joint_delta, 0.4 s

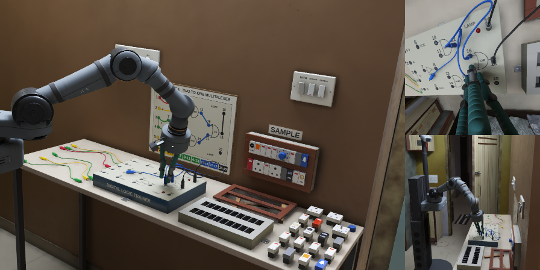R joints 65 -29 56 77 9 59 -93, 545 -330 88, 18 27 -95, 43 -89 -17, 21. Torso joints 773. Base. Camera -688 -1132 682, 84 46 -28, 49 -87 7

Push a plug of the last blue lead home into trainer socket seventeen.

R421495459527307473717500 B500500500
